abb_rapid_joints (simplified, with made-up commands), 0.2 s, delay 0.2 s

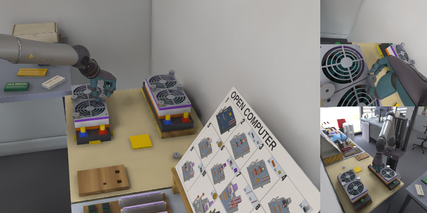R joints -3 21 19 93 -2 31 -10, 571 203 97, -1 -2 -100, 87 50 -2, 36, tips 15 21 124, 24 72 125, 6 72 125, -10 40 66, -21 39 59. Torso joints 502. Base. Camera 245 -1001 848, 36 76 -54, 91 -41 2
MoveAbsJ [-2.9,21.1,19.2,93.1,-1.5,31.4,-10.4], v10, fine, tool0;
g_MoveTo 35.8;
Set_thumb [15.1,21.1,124.3];
Set_index [23.6,71.8,125.0];
Set_middle [6.2,72.0,124.8];
Set_ring [-9.7,40.0,65.9];
Set_little [-21.0,39.3,59.3];
Set_torso [501.5];
Set_base [0.0,0.0,0.0];

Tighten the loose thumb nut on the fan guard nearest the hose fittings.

MoveAbsJ [17.7,37.8,44.4,76.6,9.1,57.9,-69.2], v600, fine, tool0;
Set_thumb [15.2,21.1,124.3];
Set_index [23.4,71.1,125.0];
Set_middle [6.2,71.4,124.8];
Set_ring [-9.7,40.1,66.0];
Set_little [-21.6,39.4,58.5];
Set_base [0.2,0.0,-0.1];
